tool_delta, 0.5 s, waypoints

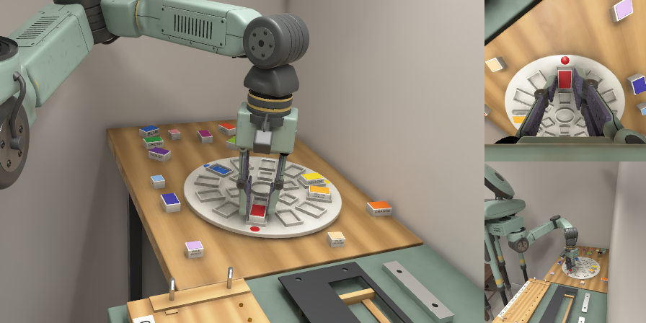R 58 393 694, 0 100 -2, -99 0 13, 28. Camera 438, 4 43 90, 100 -8 0

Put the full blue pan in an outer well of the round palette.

R442552471500499478520
